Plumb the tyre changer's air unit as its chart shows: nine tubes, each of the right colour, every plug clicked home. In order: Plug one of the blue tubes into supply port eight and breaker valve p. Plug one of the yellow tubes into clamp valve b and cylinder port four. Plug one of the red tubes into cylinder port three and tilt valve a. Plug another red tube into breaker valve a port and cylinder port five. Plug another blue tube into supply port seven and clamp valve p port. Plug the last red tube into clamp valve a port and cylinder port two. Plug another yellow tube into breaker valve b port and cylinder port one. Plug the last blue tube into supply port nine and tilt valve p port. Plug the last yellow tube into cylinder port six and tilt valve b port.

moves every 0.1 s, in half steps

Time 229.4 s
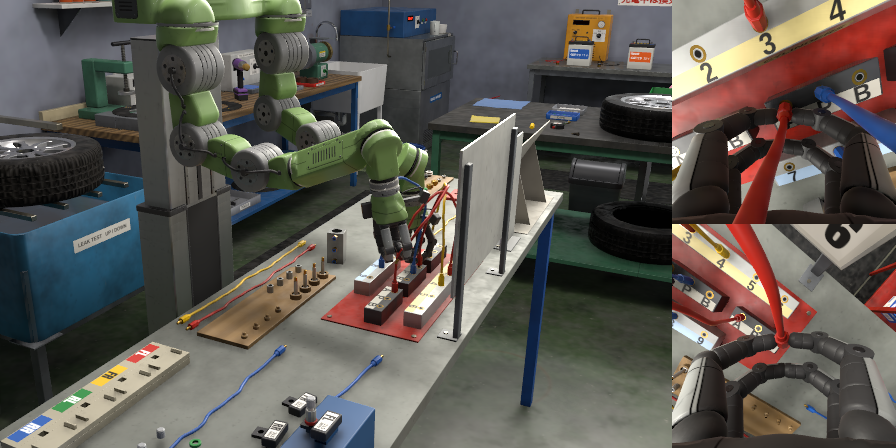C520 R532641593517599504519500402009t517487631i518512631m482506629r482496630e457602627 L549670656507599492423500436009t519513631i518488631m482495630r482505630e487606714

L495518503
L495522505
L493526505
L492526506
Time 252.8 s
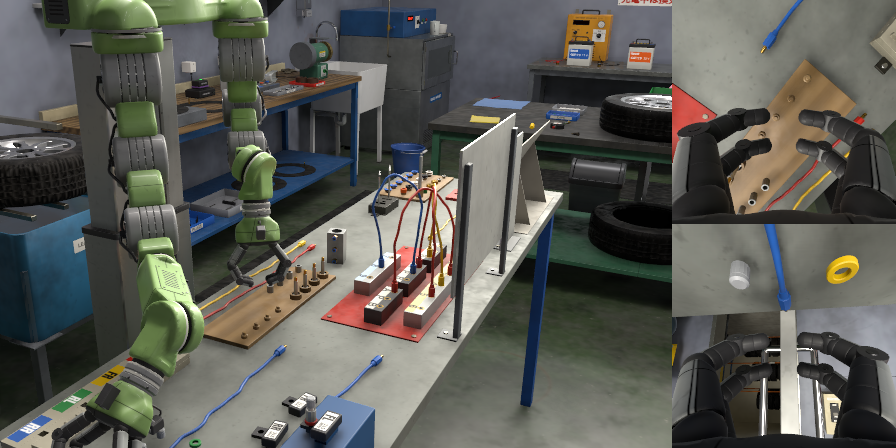C520 R414666444459562432586500448027t518478630i518521631m482522630r482478630e414615558 L460657591505597476402500481027t518522631i518478630m482479630r482522631e443606682

R497544493500484500500
R499550496500486500500
R500544498
R500528502
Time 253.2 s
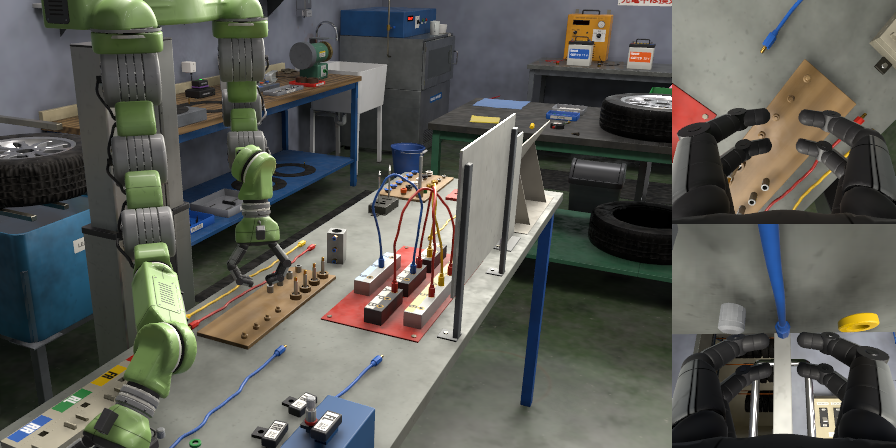C520 R414676442465562429590500456027t518478630i518521631m482522630r482478630e413615557 L460657591505597476402500481027t518522631i518478630m482479630r482522631e443606682

R499512504
hold
hold
Ri500501500
hold
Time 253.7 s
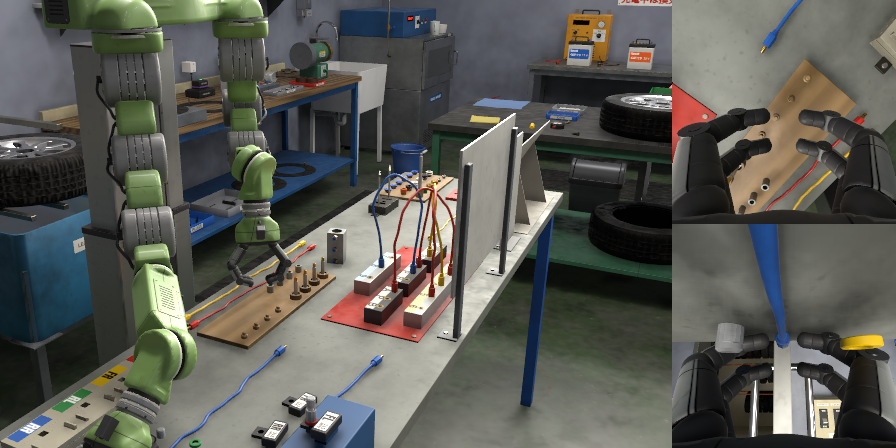C520 R414677442465562429590500456027t518478630i518521631m482522630r482478630e413615557 L460657592505597476402500481027t518522631i518478630m482479630r482522631e443606682

R498498502
R496500499
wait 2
Rt500501500i500500501r500501500
Rt500505501i500496501m500496501r500505500
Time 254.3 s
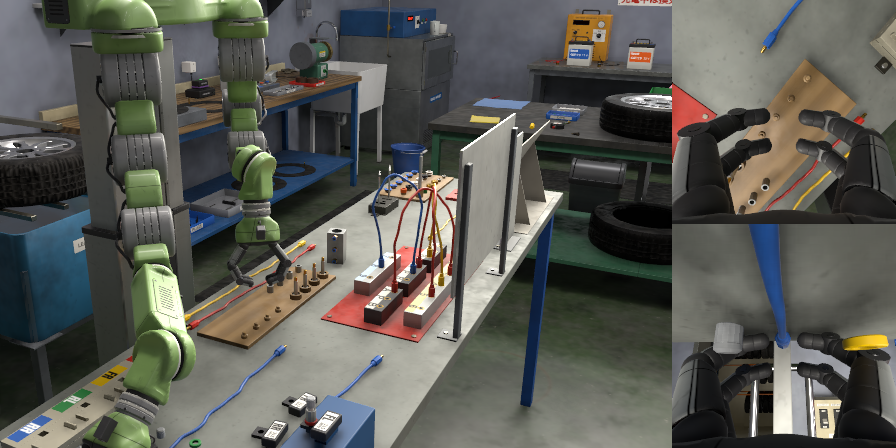C520 R414678442465562429590500456027t518478630i518521630m482522630r482478630e413615556 L460657592505597476402500481027t518522631i518478630m482479630r482522631e443606682

hold
Rt500504500i500496500m500495500r500505500
Rt500503500i500495500m500495500r500505500
Rt500503500i500495500m500495500r500505500
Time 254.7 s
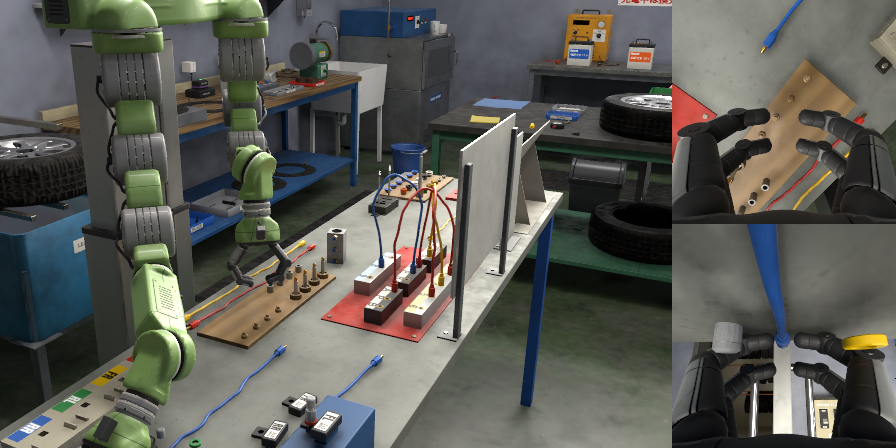C520 R414678442465562429590500456019t518483631i518518630m482518631r482483630e413615556 L460657591505597476402500481027t518522631i518478630m482479630r482522631e443606682

Rm500495500r500505500
Rt500503500i500495500m500495500r500505500
Rt500503500i500500501m500495500r500505500
Rt500498500i500501500m500495500r500505500
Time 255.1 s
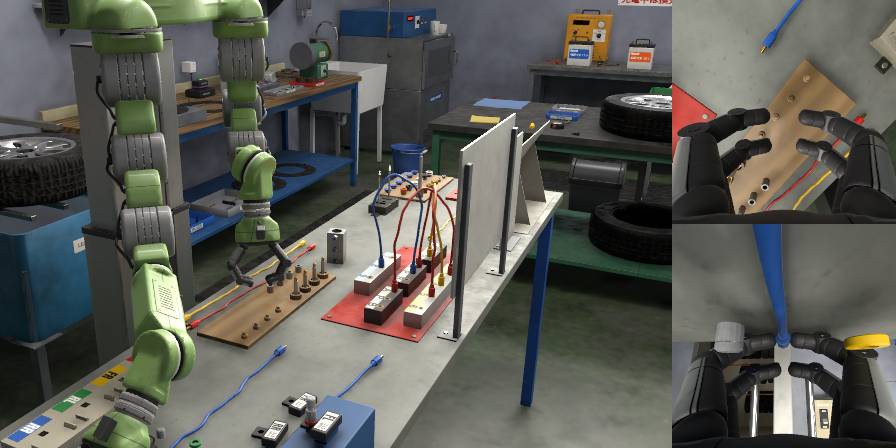C520 R414677442465562429590500456012t518486631i518514631m482511631r482490631e413615556 L460657592505597476402500481027t518522631i518478630m482479630r482522631e443606682

Ri500501500m500495500r500505500
Rm500495500r500505500
Rt500506497i500492496m500493495r500507495
Rt500514493i500481489m500483487r500516487
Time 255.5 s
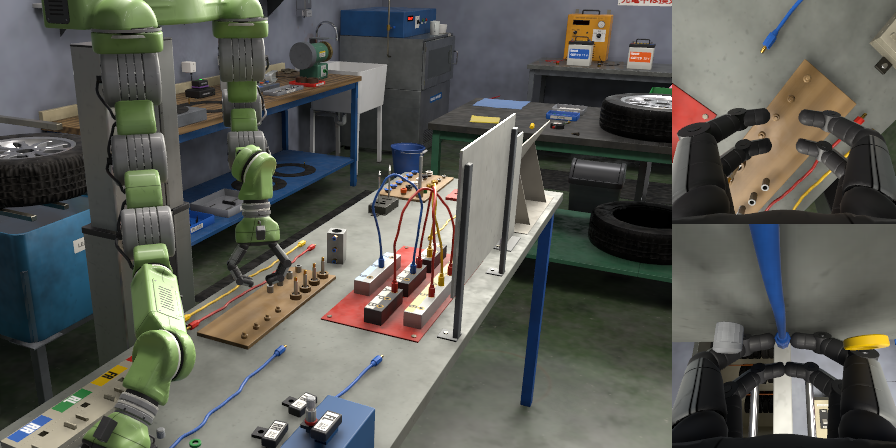C520 R414678442465562429590500456013t518485630i518514630m482507631r482494631e413615556 L460657591505597476402500481027t518522631i518478630m482479630r482522631e443606682

Rt500519488i500474481m500477479r500523479
R501482504t500515491i500479486m500481485r500519485 L500498502
R503460505500498500500t500516490i500477484m500480484r500520485 L502498500498500500500
R513432513498496500500t500513491i500479486m500482487r500518487 L504498499496498499500
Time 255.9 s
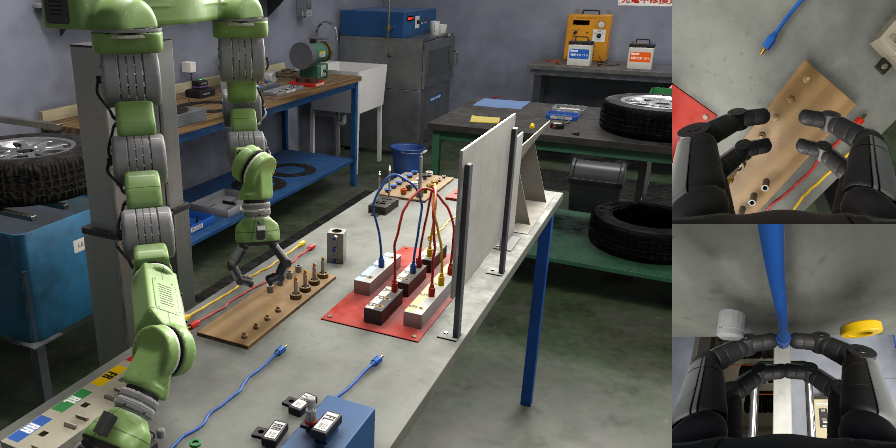C520 R414676442465562429590500456010t519487630i518513630m482506629r482495628e413616558 L460657591505597476402500481027t518522631i518478630m482479630r482522631e443606682

R524412528498496502500t500510494i500484491m500487492r500513492 L507500497494498499500
R536404539495494503500i500483490m500486491r500514491 L507498497492498498500
R543404545496494501500t500512492i500480487m500483488r500516488 L509498498492498498500
R549410548496494501500t500514491i500477485m500481486r500519486 L509500498494498499500
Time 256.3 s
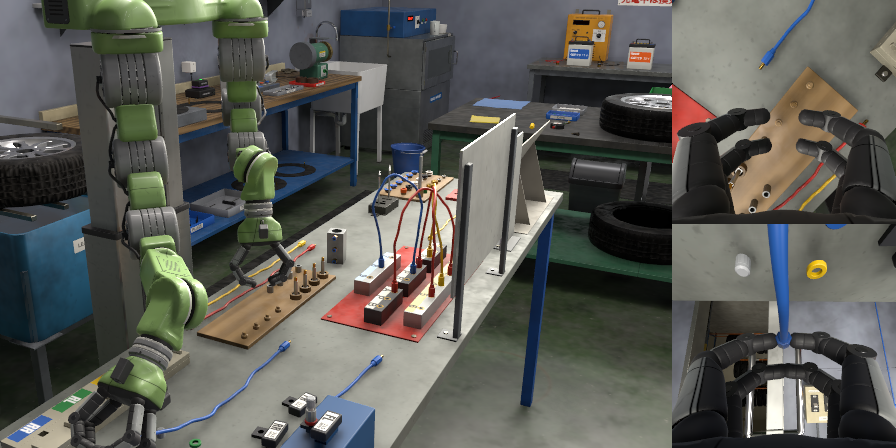C520 R421656449468560426592500460010t519487630i518513630m482506629r482495628e413619567 L462657590506596472402500480027t518522631i518478630m482479630r482522631e443607683

R551414548495492503500t500516489i500475482m500478483r500521483 L507500497494500499500
R552418551497492503500t500518487i500473479m500476480r500523480 L505500495494500499500
R552418553496492501500r500524480 L505500497494500499500
R552416553496492501500t499518487 L504500499492502498500
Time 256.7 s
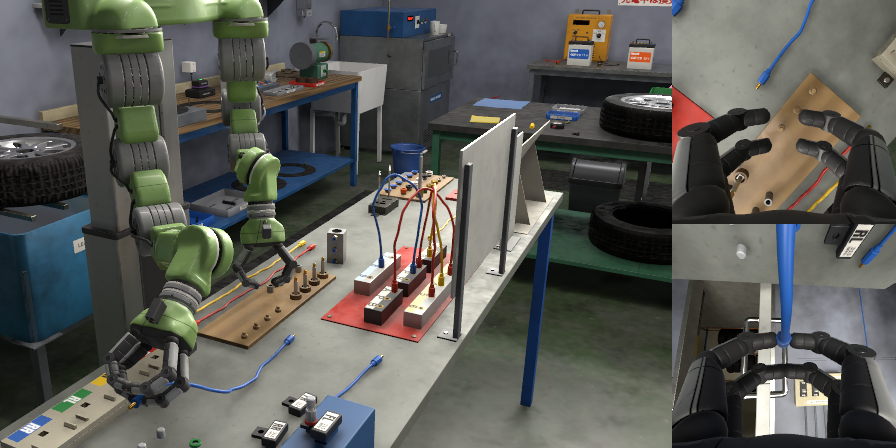C520 R431640458472558423594500465009t520487630i518513630m482505629r482495628e414619575 L464658589507595469402500480027t518522631i518478630m482479630r482522631e443608684

R552416553495492503500 L504500501492502498500
R554414553495492503500 L504500501494502499500
R553418555496490501500 L504502501494504499500
R553418557494488501500 L502502500494504499500
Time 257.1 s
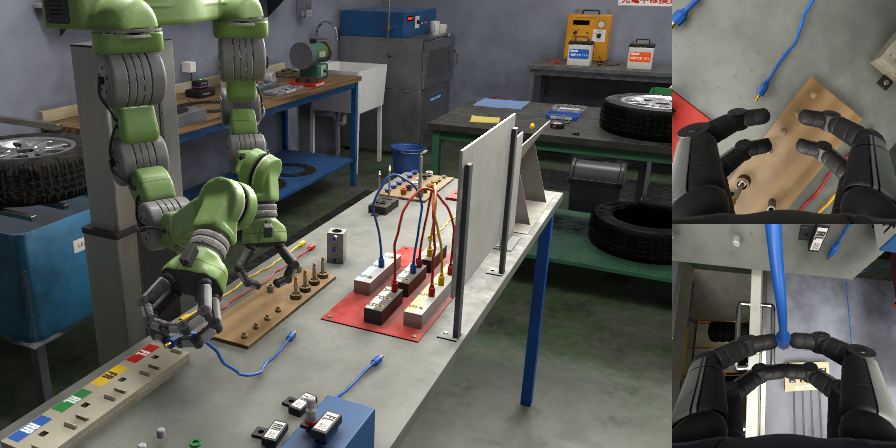C520 R444621470477554419596500473010t518487630i518513630m482506629r482495628e417618579 L465658588507593464402500482027t518522631i518478630m482479630r482522631e443609685

R550420558491484502500 L502502502494504499500
R550422560491482502500 L502500502494504499500
R550422562491480502500 L502502502
R549422564489478502500 L500502502496504499500
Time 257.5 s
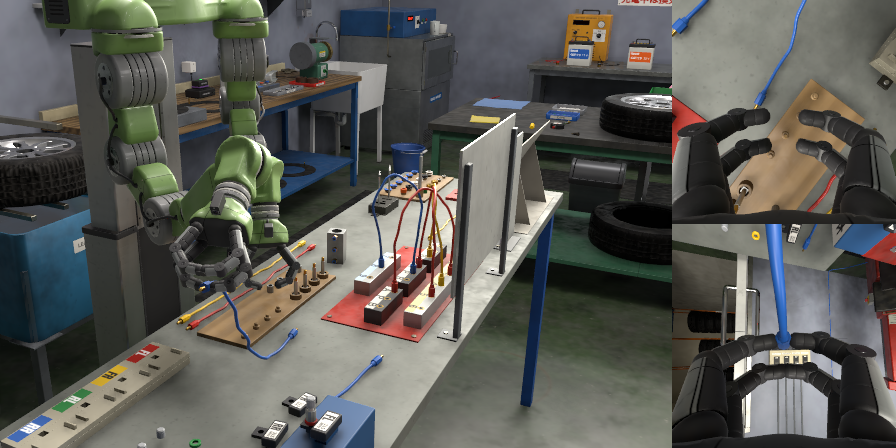C520 R455604483487549413599500486010t518487630i518513630m482506629r482495628e419616584 L466659588507592461401500484027t518522631i518478630m482479630r482522631e443610687

R549424566487476501500 L500502502494504501500
R548426568488474499500 L499502504494504501500
R546428570488472499500 L501502504496506499500
R546428570486472499500 L499500504496506499500
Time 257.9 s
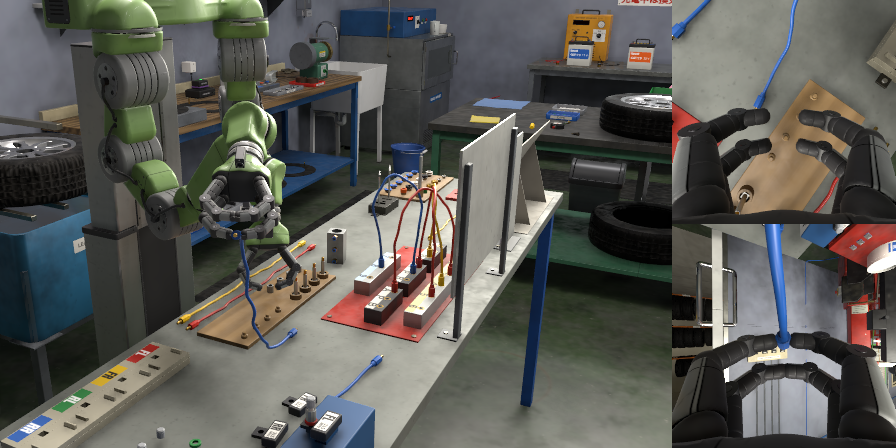C520 R465589497504541409600500504010t518487630i518513630m482506629r482495628e419616590 L466659588505590457401500488027t518522631i518478630m482479630r482522631e442611689

R546428568486472499500 L499502504496504499500
R545428565488472497500 L499502504496504499500
R542434561490474498500 L499502504496504499500
R535438553490478498500 L499502504498504500500
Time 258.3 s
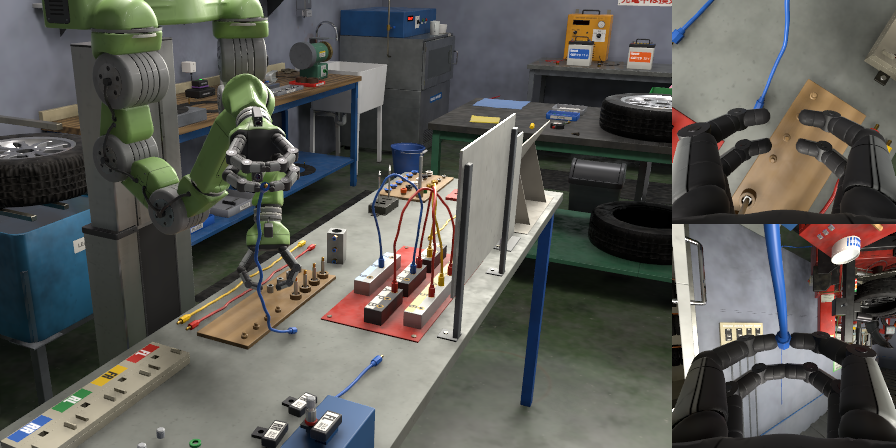C520 R475574510523532408597500524010t518487630i518513630m482506629r482495628e420614593 L466660588504589455400500491027t518522631i518478630m482479630r482522631e442611691

R529442545490482498500r500523481 L500502502498504500500
R521450535493484496500t501516488i500475482m500479483r500521484 L500500502498504500500
R516454528495488497500t501513491i500480486m500483488r500517488 L498500502
R510460519496492499500t500509494i500485491m500488493r500512493 L498500502498502500500
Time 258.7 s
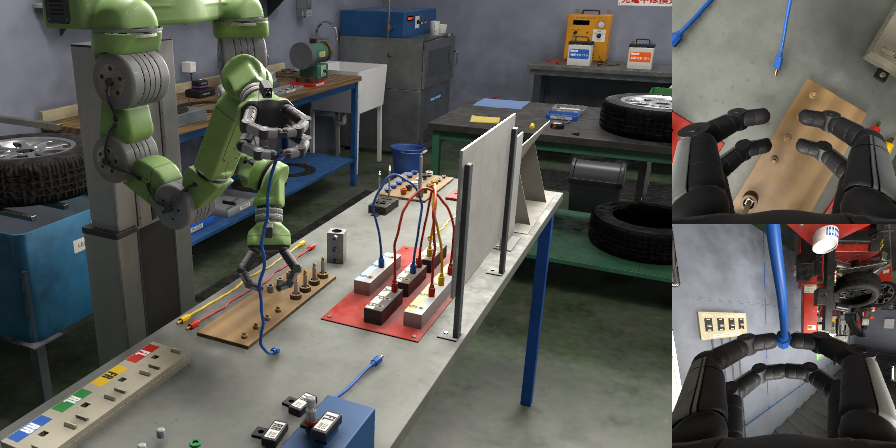C520 R481563518533527410594500535009t519487630i518513630m482506629r482495628e423611594 L466660588503589454400500494027t518522631i518478630m482479630r482522631e442612691

R506466512498494500500t499508495i500487493m500489494r500510494
R502474509 L499500504
R501480506i500487492m500489493
R499488504
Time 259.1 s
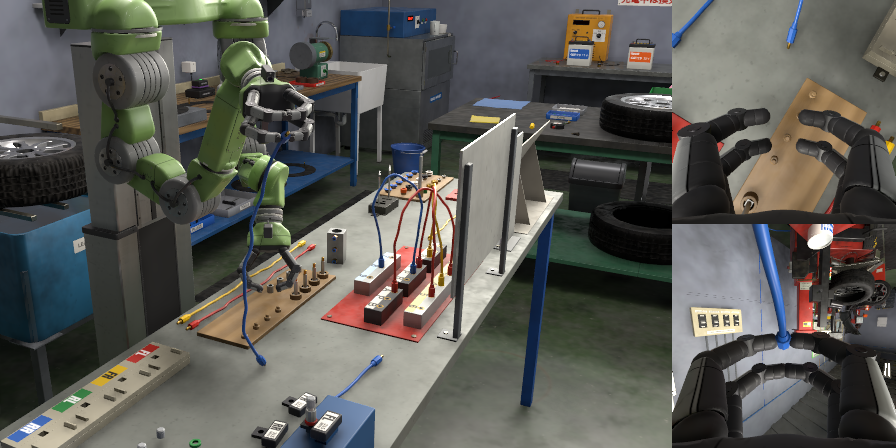C520 R482557520536526410593500537010t518487630i518513630m482506629r482495629e426608593 L466660588503588453400500494027t518522631i518478630m482479630r482522631e442612692

L498500502498502500500
R498498502
hold
L500498502
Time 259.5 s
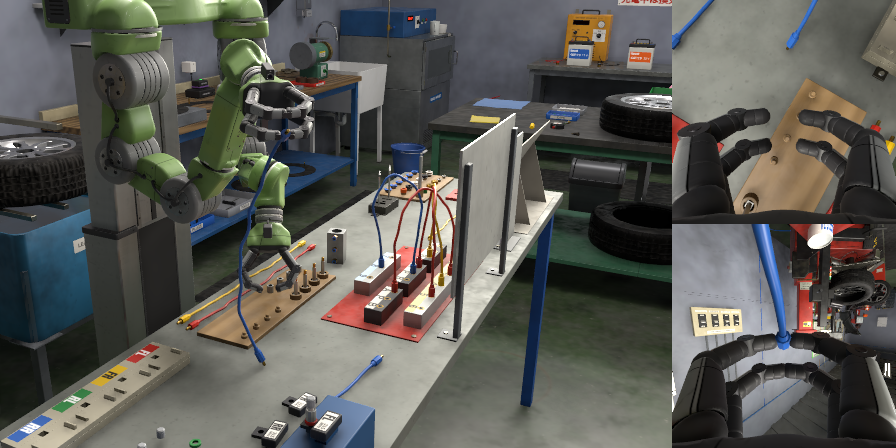C520 R482557520536526410593500537010t518487630i518513630m482506629r482495629e426608593 L465660588503588453400500495027t518522631i518478630m482479630r482522631e442612692

hold
hold
hold
hold
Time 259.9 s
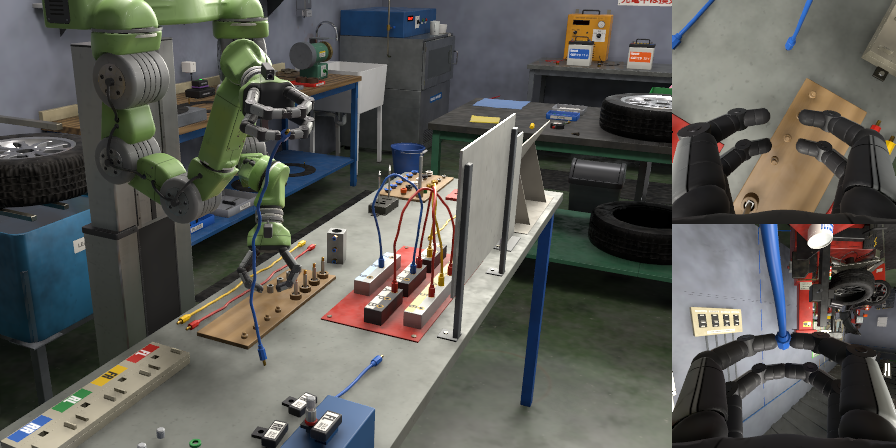C520 R482557520536526410593500537010t518487630i518513630m482506629r482495629e426608593 L466660588503588453400500495027t518522631i518478630m482479630r482522631e442612692

hold
hold
hold
hold
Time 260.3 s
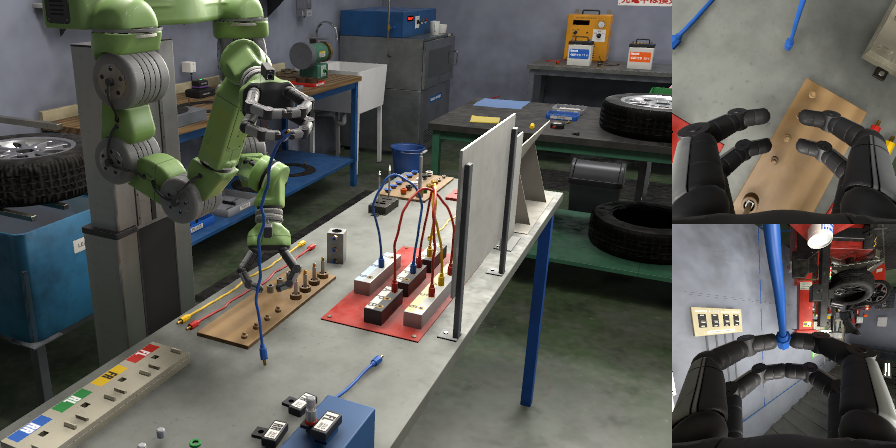C520 R482557520536526410593500537010t518487630i518513630m482506629r482495629e426608593 L466660588503588453400500495027t518522631i518478630m482479630r482522631e442612692

R498498491
R499498477
R498500463
R498500454
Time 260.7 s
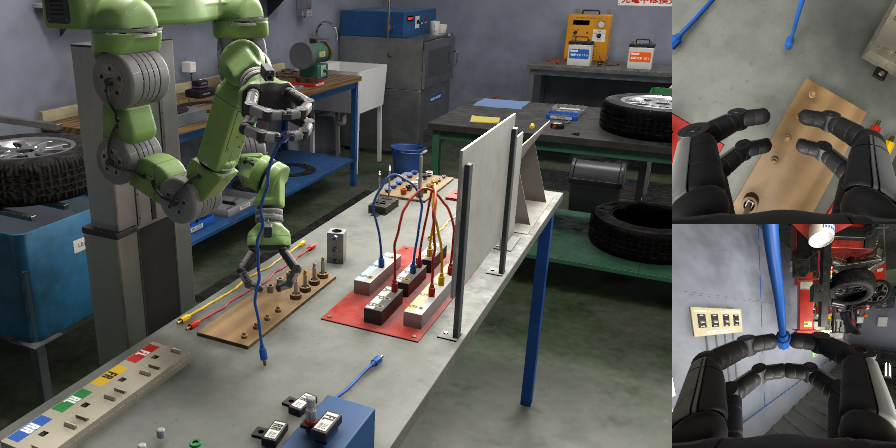C520 R482557515536526410593500537010t518487630i518513630m482506629r482495629e427607590 L466660589503588452400500495027t518522631i518478630m482479630r482522631e442612692

R497498450
R497496450t501510493i499484490m500487491r500513491
R497498460t501512492i499481488m500484489r500516489
R497498475t500514490i499478485m500481486r500518486
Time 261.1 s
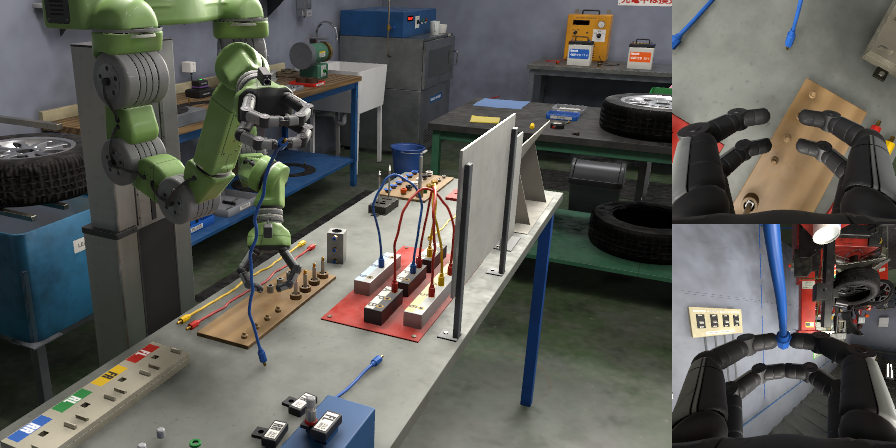C520 R482557504536526410593500537009t519487630i518513630m482506629r482495629e427606585 L466660588503588453400500495027t518522631i518478630m482479630r482522631e442612692

R496498489t500513491i499479486m500482487r500518487
Rt500510494i499484491m500487492r500513492
R499498504t500508495i499487492m500489493r500510493
Ri499487492
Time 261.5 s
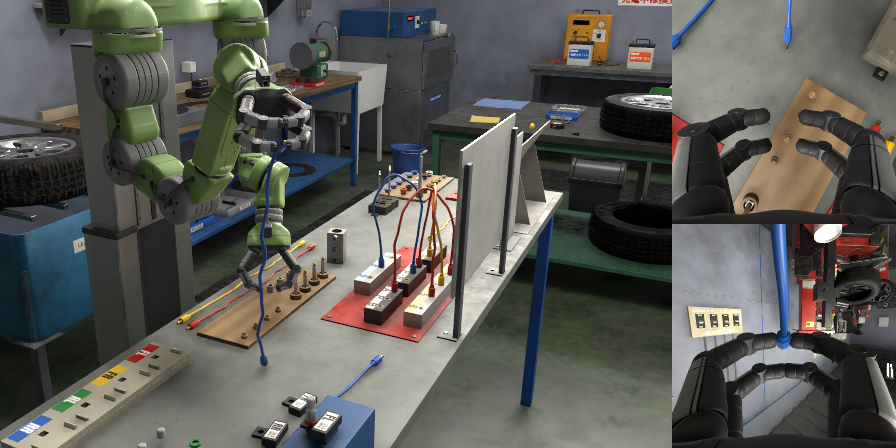C520 R482557502536526410593500537009t519487630i518512630m482506629r482495629e427606584 L466660588503588453400500495027t518522631i518478630m482479630r482522631e442612692

Ri499487492
hold
hold
hold
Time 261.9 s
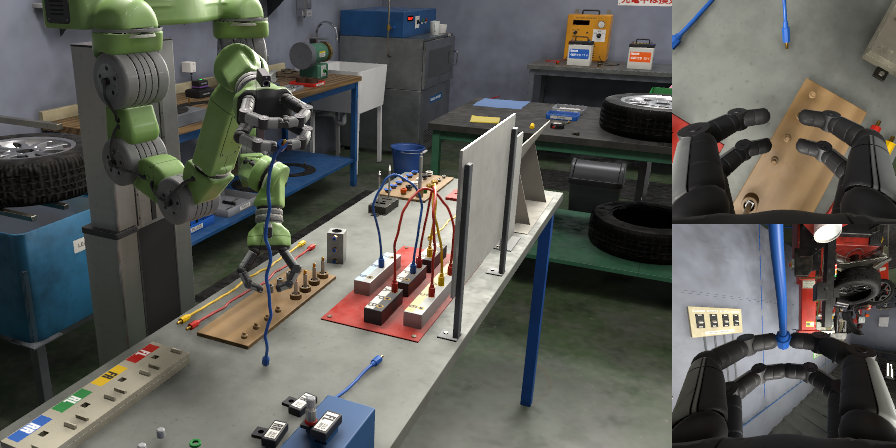C520 R482557502536526410593500537010t518487630i518513630m482505629r482495629e427606584 L466660588503588453400500495027t518522631i518478630m482479630r482522631e442612692

hold
hold
hold
hold
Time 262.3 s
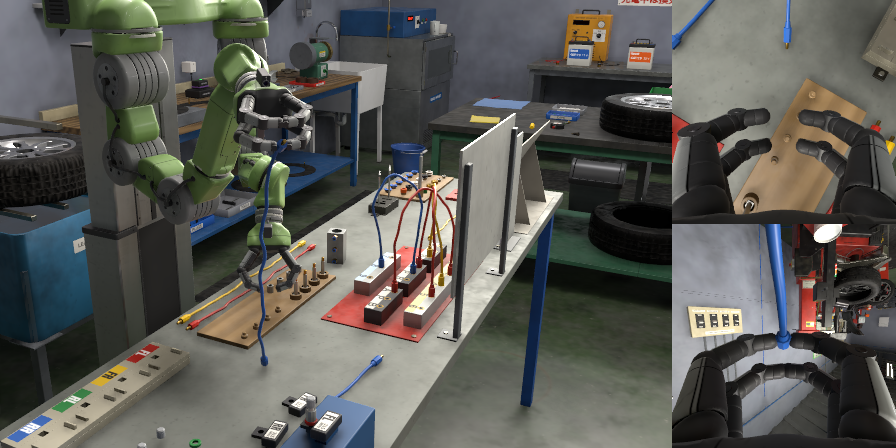C520 R482557502536526410593500537010t518487630i518513630m482505629r482495629e427606584 L466660588503588453400500495027t518522631i518478630m482479630r482522631e442612692

hold
hold
hold
hold
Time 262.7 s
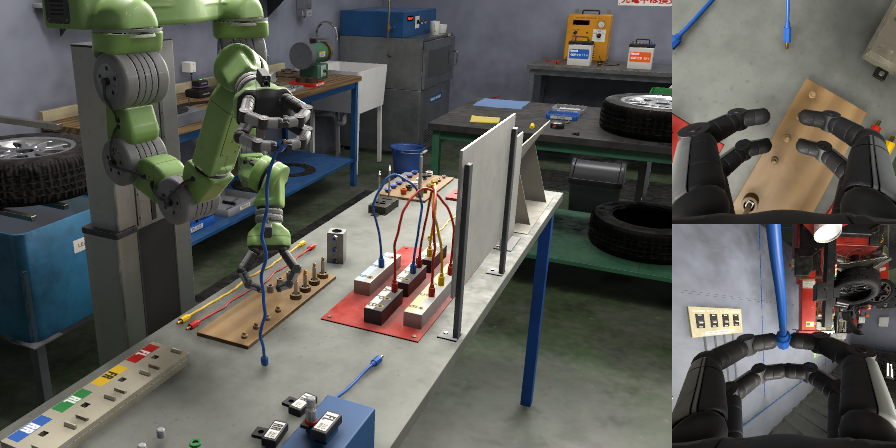C520 R482557502536526410593500537010t518487630i518513630m482505629r482495629e427606584 L466660588503588453400500495027t518522631i518478630m482479630r482522631e442612692

hold
hold
L503508486506500501500
L508520471512500503500
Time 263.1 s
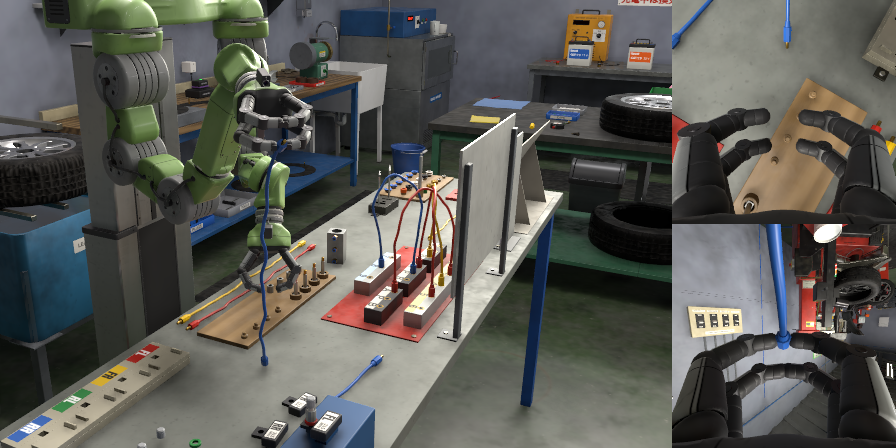C520 R482557503536526410593500537010t518487630i518513630m482505629r482495629e427606584 L466661587502589454400500495027t518522631i518478630m482479630r482522631e442612690

L513532452520500502500
L518540438526502502500
L519540433529502500500
L517540432529502500500
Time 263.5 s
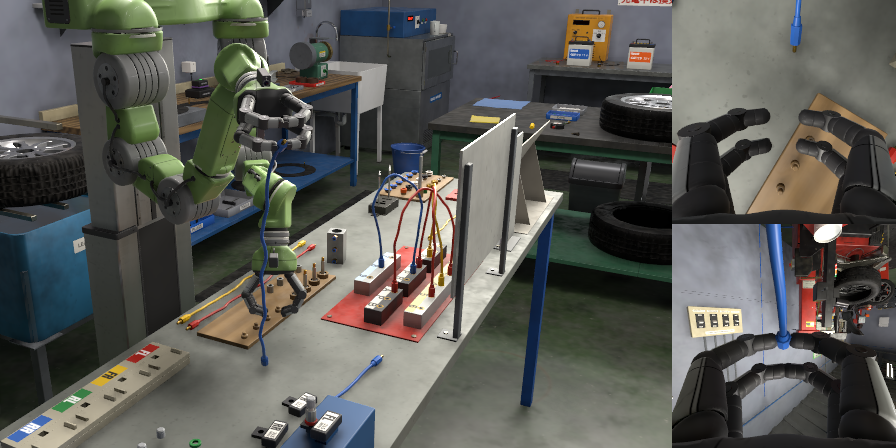C520 R482557502536526410593500537010t518487630i518513630m482505629r482495629e427606584 L470670575500596470400499496027t518522631i518478630m482479630r482522631e448609668

L510534435528502502500
L505526442528500502500
L487506458526498502500
L465488472524498503500
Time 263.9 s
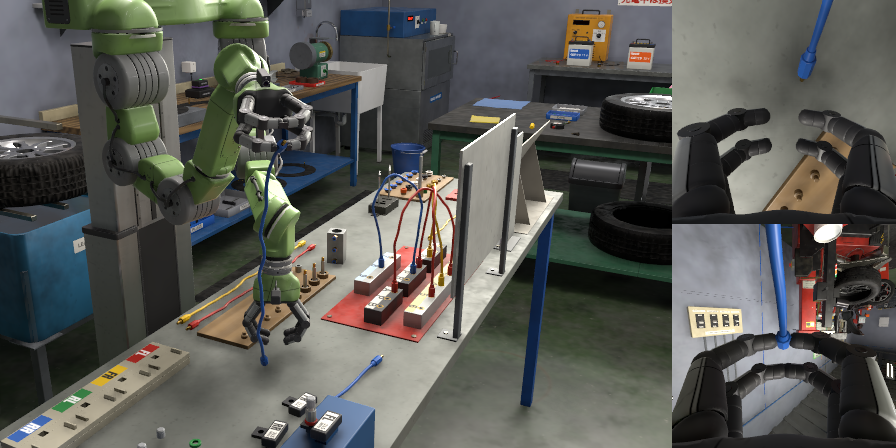C520 R482557502536526410593500537010t518487630i518513630m482505629r482495629e427606584 L470676563498600492400498496027t518522631i518478630m482479630r482522631e453599643

L469498464516500502500
L487518448
L499520451
L504508466
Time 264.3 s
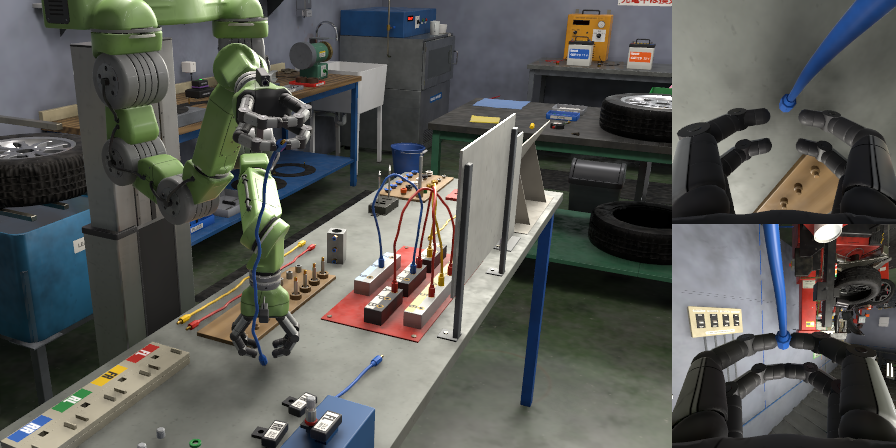C520 R482557502536526410593500537010t518487630i518513630m482505629r482495629e427606584 L466678554497600500400497496027t518522631i518478630m482479630r482522631e454589626

Ri499487492 L502500484
Ri499487492
Ri499487492 L499498504
Ri499487492
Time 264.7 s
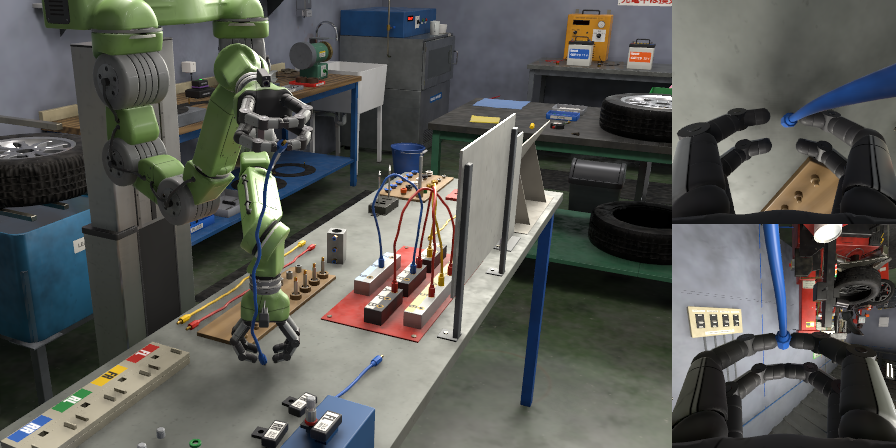C520 R482557502536526410593500537010t518487630i518513630m482505629r482495629e427606584 L467678551497600499400497496027t518522631i518478630m482479630r482522631e454587623

Ri499487492
Ri499487492
Ri499487492
Ri499487492
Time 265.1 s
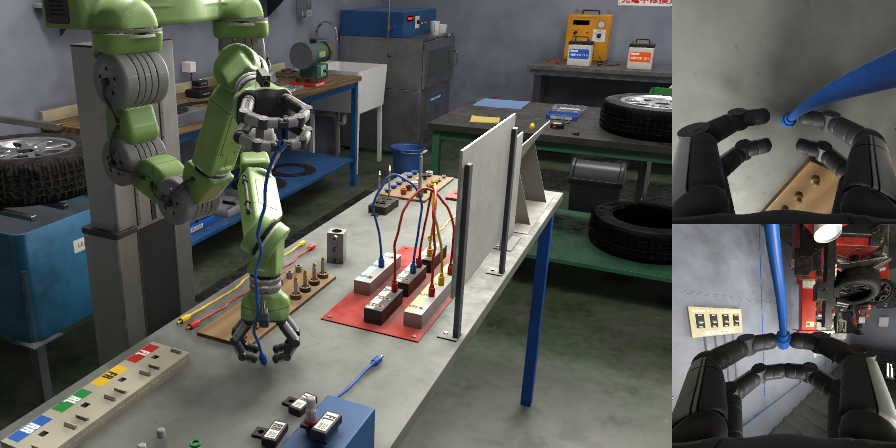C520 R482557502536526410593500537010t518487630i518513630m482505629r482495629e427606584 L467678551497600499400497496027t518522631i518478630m482479630r482522631e454587623

Ri499487492
Ri499487492
Ri499487492
Ri499487492 L494498509
Ri499487492 L491498512
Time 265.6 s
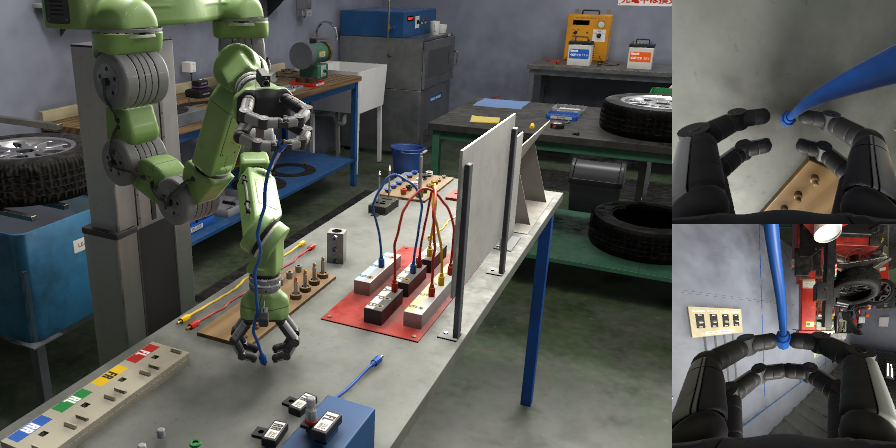C520 R482557502536526410593500537010t518487630i518513630m482505629r482495629e427606584 L466678552498600499400497496027t518522631i518478630m482479630r482522631e454588624

Ri499487492
Ri499487492
Ri499487492
Ri499487492
Ri499487492 Lt500497500i500503500m500502501r500497500
Ri499487492 Lt500495500i500505500m500504501r500495500
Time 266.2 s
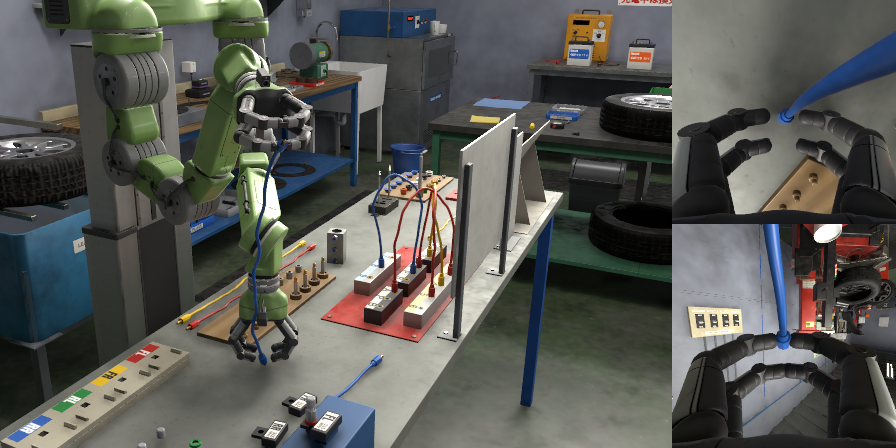C520 R482557502536526410593500537010t518487630i518513630m482505629r482495629e427606584 L466678553497600499400497496027t518521631i518479630m482479630r482521631e454589625

Ri499487492 Lm500505500r500495500
Ri499487492 Lt500496500i500505500m500505500r500495500
Ri499487492 Lt500497500i500505500m500505500r500495500
Ri499487492 Li500505500m500505500r500495500
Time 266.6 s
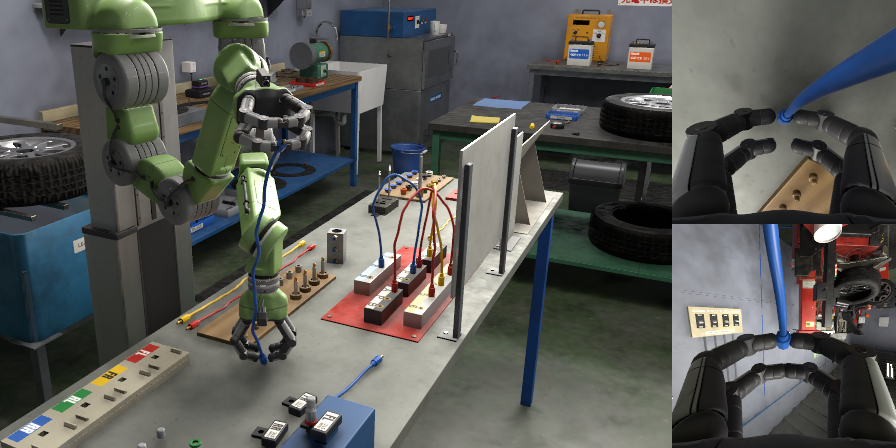C520 R482557502536526410593500537010t518487630i518513630m482505629r482495629e427606584 L466678553497600499400497496017t518516631i518484630m482484631r482516631e454589625

Ri499487492 Lt500497500i500505500m500505500r500495500
Ri499487492 Lt500501500i500501500m500505500r500495500
Ri499487492 Li500499500m500505500r500495500
Ri499487492 Lm500505500r500495500
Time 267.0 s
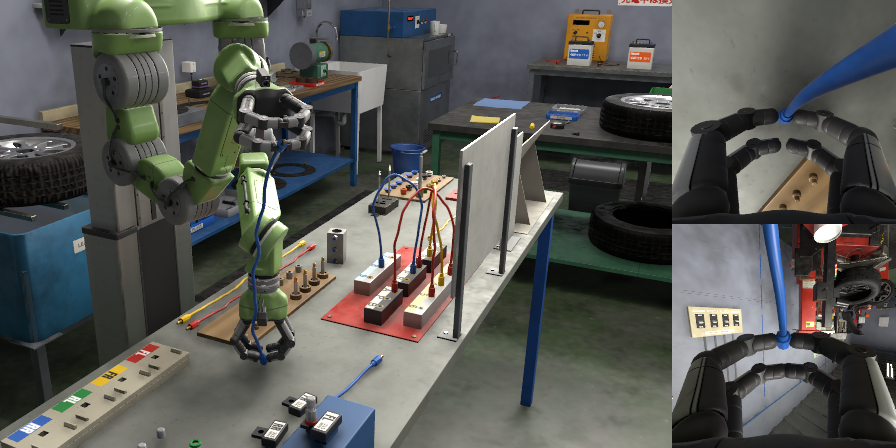C520 R482557502536526410593500537010t518487630i518513630m482505629r482495629e427606584 L466678553497600499400497496013t518516631i518487631m482490631r482510631e454589625

Ri499487492 Lm500505500r500495500
Ri499487492 Lt500495498i500507497m500505497r500495497
Ri499487492 Lt500486492i500519489m500516488r500484488
Ri499487492 Lt500480487i500528480m500525478r500476478
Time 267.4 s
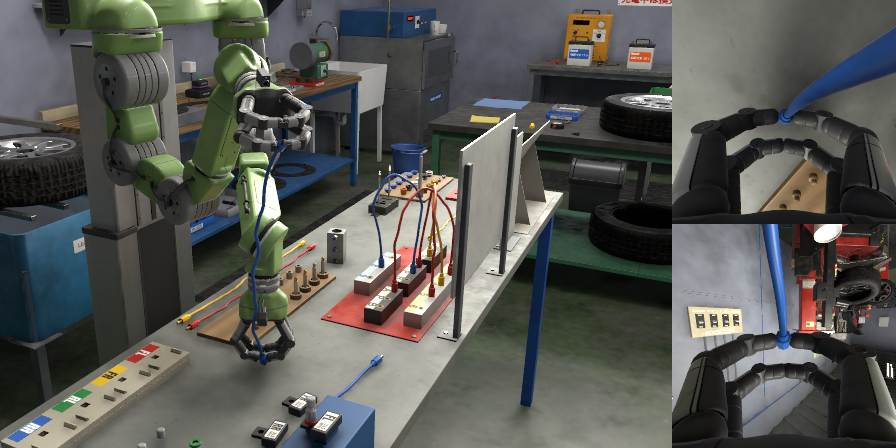C520 R482557502536526410593500537010t518487630i518513630m482505629r482495629e427606584 L466678553497600499400497496010t518514630i518488630m482494630r482506630e454589625

Ri499487492 Lt500480486i500528478m500526477r500474477
Ri499487492 Lt501481487i500529477m500526478r500474478
Ri499487492 Li500530477
Ri499487492 Lr500475480
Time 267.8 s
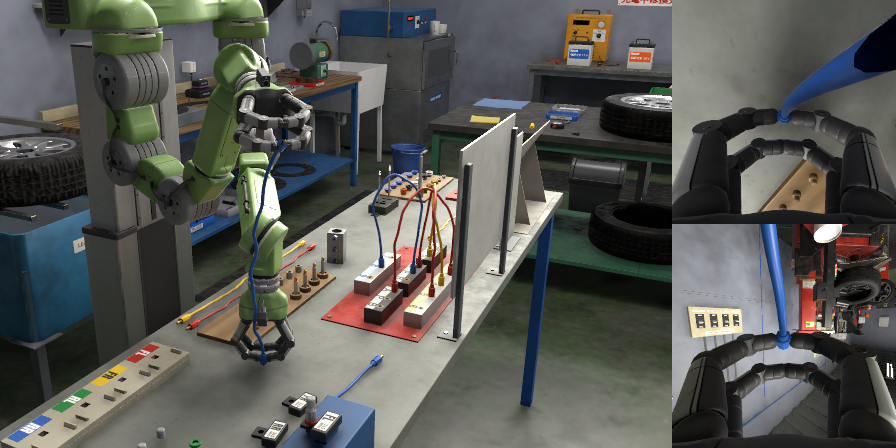C520 R482557502536526410593500537010t518487630i518513630m482505629r482495629e427606584 L466678553497600499400497496009t519513630i518488630m482495629r482505629e454589625

Ri498487492
Ri498487492
Ri498487492
Ri498487492e510506490 Le500522510
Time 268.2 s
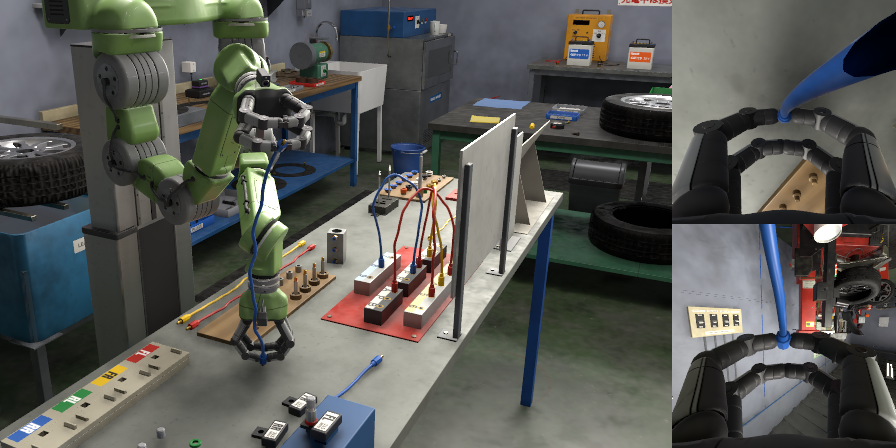C520 R482557502536526410593500537010t518487630i518513630m482505629r482495629e427606584 L466678553497600499400497496009t520513630i518488631m482495629r482505629e454589625

Ri498487492 L499498506
Ri498487492
Ri498487492
Ri498487492
Ri498487492
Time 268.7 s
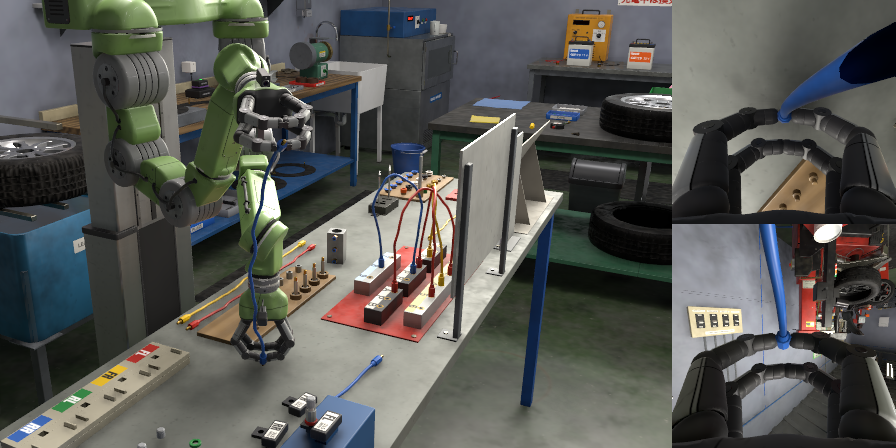C520 R482557502536526410593500537010t518487630i518513630m482505629r482495629e428607583 L466678553497600499400497496009t520513630i518488631m482495629r482505629e454590626

R489496495i498487492 L499492506
R473494484i498487492 L501484506
R451496471502502500500i498487492 L504474509e501512515
R433502462504504501500i498487492 L510464512498498500500
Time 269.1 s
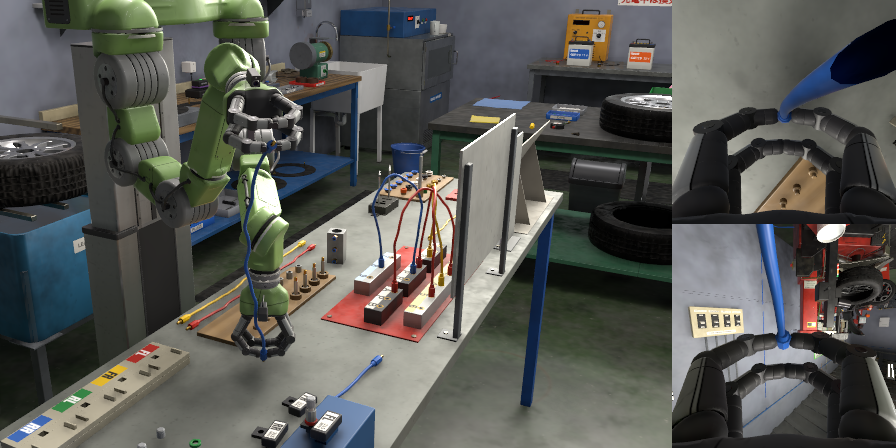C520 R478557499536526410593500537010t518487630i518513630m482505629r482495629e426606581 L466676553497600499400497496009t520513630i518488631m482495629r482505629e454592628

R440512464508510502500i498487492 L515460516t498481487i501529476
R473526475515520505500i498487492 L521460515498498500500i501529476
R499536485523526507500t500510494i498484490m500487491r500513491 L527464516498496502500i501529476
R513538489525528508500t500509494i498485491m500488492r500512492 L531468515t501481487i501530476
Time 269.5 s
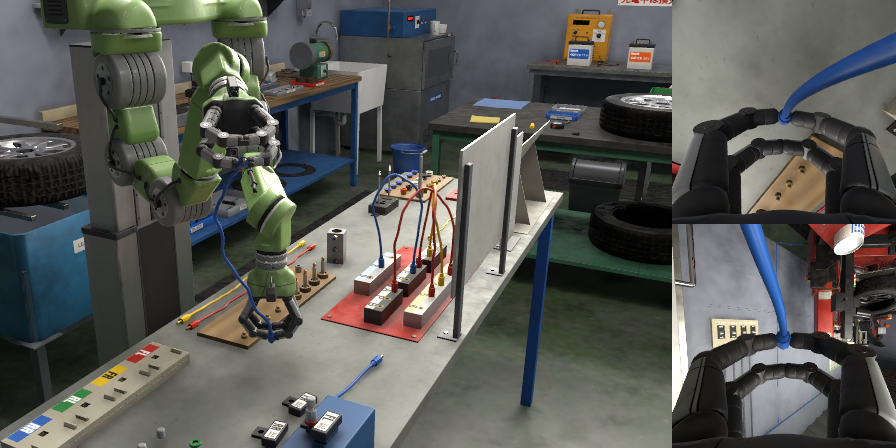C520 R469561492526535410596500527010t518487630i518513630m482505629r482495629e426604578 L470668556498600497400498494009t517513630i518488631m482495629r482505629e455593633

R517538489525530506500t500509495i498486492m500489493r500511493 L533470516498496500500i501530476
R515538489526530504500t500508495i498487492 L533472516498496500500i501530475
R510536490524528501500i498487492 L533472516498494500500
R510536490524528501500t500509494i498485491m500488492r500512492 L533474516498494500500
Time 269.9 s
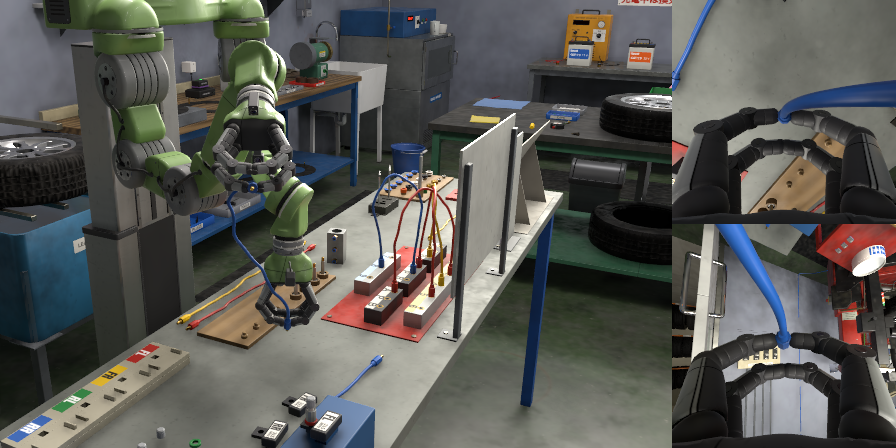C520 R472572488503554416600500504010t518487630i518513630m482505629r482495629e433597575 L478661559498600495401497490009t518513630i518488631m482495629r482505629e458592636

R514536491527528500500t500508495i498487492m500489493r500511493 L535476518498496500500
R516536491527528498500t500509494i498485491m500488492r500512492 L537476517496496499500
R514538491525528497500t500511493i498482489m500485490r500515490 L538476515496494499500
R514538493524526495500t500513491i498480486m500483487r500517487 L537478517498494498500
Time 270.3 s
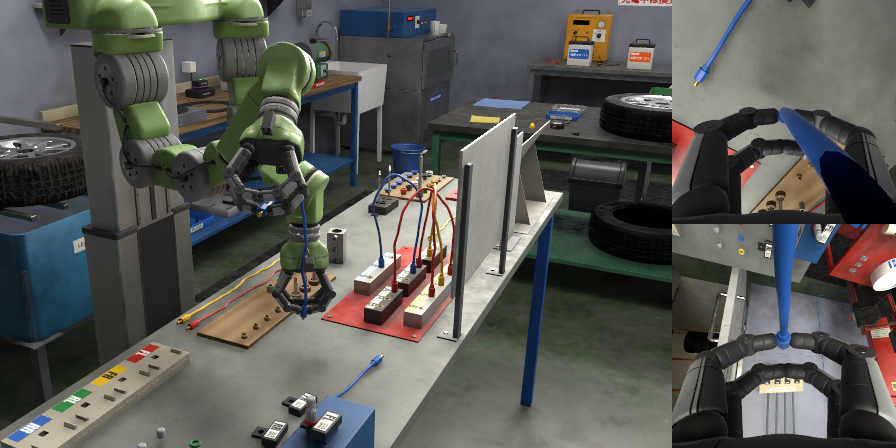C520 R475581486487569429599501483010t518487630i518512630m482505629r482495629e439588570 L486656561498600492401497487009t518513630i518488631m482495629r482505629e461592640

R512536494524526493500t500515490i498477484m500480485r500520485 L537478517498494498500
R509536496524528493500t500517488i499475481m500478482r500522483 L537478517498494500500
R509536498523528491500t500518486i499473478m500476479r500524480 L535476516496496499500
R510534502523528491500i499473478 L535474516496496499500
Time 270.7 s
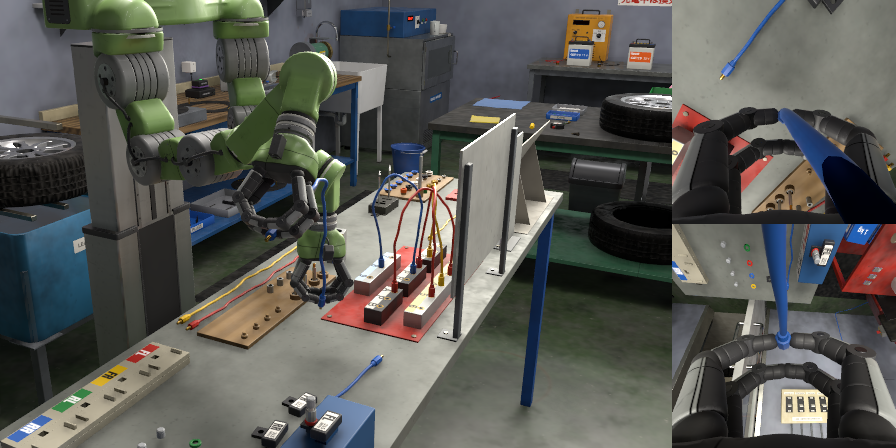C520 R477590485478581446593501463010t518487630i518513630m482505629r482495628e443579564 L495652564500600490402498483009t518513631i518488631m482495629r482505629e464591642

R507534506521530488500t501518487i499472478m500476480 L535474516498494500500i501530475
R506534510519530488500i498472478 L535474518498494500500i501530475
R504534511519530488500i498473478 L533474518498494498500i501530475
R503532515518530485500i498473479 L533474518498494498500i501530475
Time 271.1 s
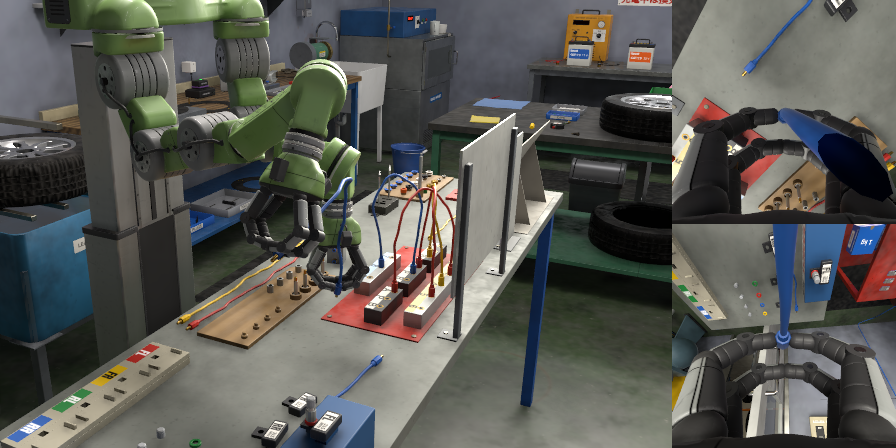C520 R479598486475590465582501443009t519487630i518512630m482505629r482495628e444570560 L502647567501599488402498479009t518513631i518488631m482495629r482505629e467590644

R500532518516530485500i498473479 L533470516500494500500i501530475
R499532522516530485500i498473479 L531470515500494500500i501530475
R498530526516530485500i499473479 L531468515500494498500i501530475
R496528528514532485500i499473479 L531470519500492498500i501530475
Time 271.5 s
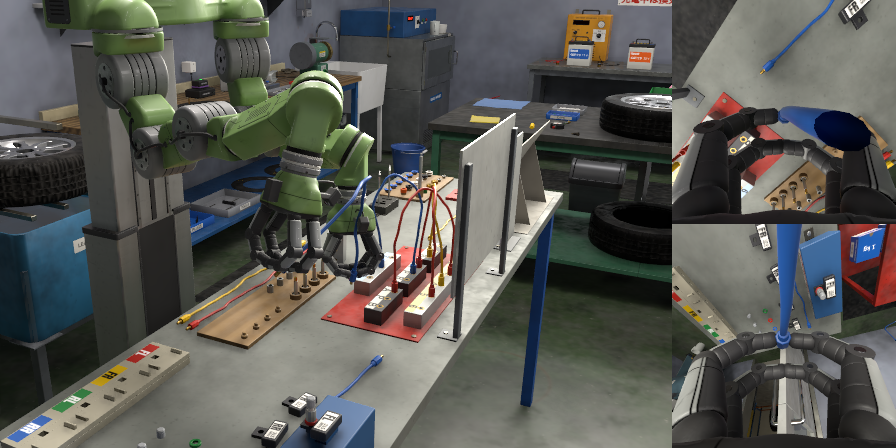C520 R479606491478596481568501426009t520487630i518512630m482505629r482495628e442566558 L509641570502599488403499474009t518513631i518488631m482495629r482505629e470586645

R495528532512532484500t499517488i499475481m500478482r500522482 L531468517500492500500i501530475
R494528536510532484500t499514491i499479486m500482487r500518487 L529466517500494500500i501530475
R491528539510532484500t499510494i499485491m500487492r500513492 L529466517500494500500i501530475
R488526543510534484500i499484490m500487491 L527466516500492498500i501530474
